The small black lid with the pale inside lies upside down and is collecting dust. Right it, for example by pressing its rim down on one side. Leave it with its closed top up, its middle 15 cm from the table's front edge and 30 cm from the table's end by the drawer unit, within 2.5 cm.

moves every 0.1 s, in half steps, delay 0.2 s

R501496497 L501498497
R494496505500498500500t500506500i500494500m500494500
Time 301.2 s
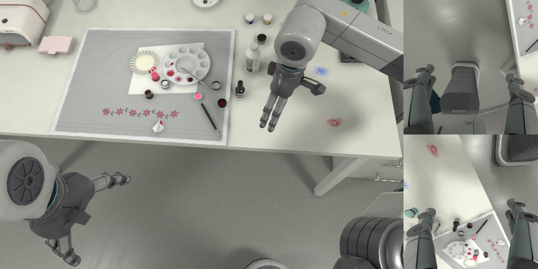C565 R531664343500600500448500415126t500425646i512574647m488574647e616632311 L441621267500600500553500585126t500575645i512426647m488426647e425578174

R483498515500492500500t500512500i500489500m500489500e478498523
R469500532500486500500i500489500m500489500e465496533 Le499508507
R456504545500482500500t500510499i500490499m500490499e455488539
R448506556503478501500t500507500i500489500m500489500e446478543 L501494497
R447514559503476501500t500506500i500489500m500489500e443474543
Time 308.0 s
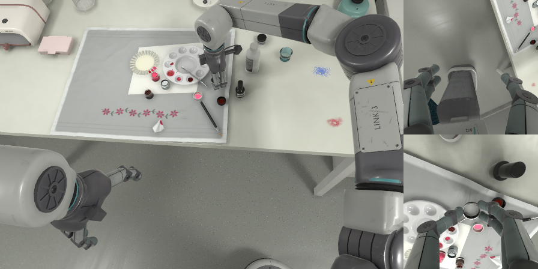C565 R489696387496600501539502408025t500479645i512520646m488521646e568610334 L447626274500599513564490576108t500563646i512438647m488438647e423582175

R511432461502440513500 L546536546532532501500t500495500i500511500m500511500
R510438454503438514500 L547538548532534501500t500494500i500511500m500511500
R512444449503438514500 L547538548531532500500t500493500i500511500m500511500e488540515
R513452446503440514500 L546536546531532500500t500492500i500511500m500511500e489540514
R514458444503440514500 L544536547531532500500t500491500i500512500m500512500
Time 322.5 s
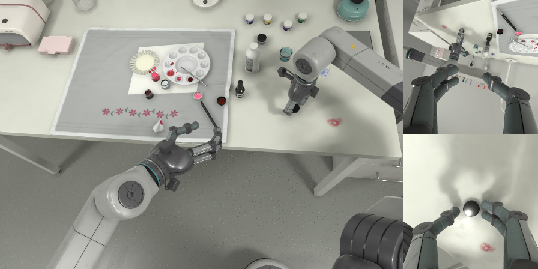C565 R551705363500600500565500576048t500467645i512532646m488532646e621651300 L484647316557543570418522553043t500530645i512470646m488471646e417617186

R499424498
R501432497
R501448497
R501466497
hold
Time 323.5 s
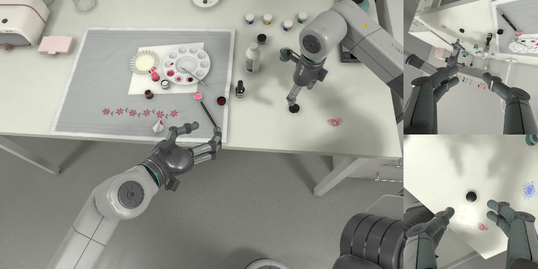C565 R550688363500600500565500576059t500461645i512537646m488537646e620649302 L484647316557543570418522553043t500530645i512470646m488471646e417617186

hold
hold
hold
hold
hold
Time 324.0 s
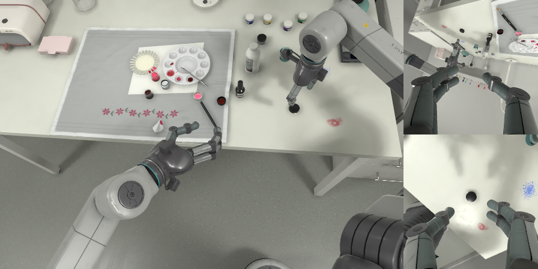C565 R550687363500600500565500576059t500461645i512537646m488537646e620649303 L484647316557543570418522553043t500530645i512470646m488471646e417617186

done
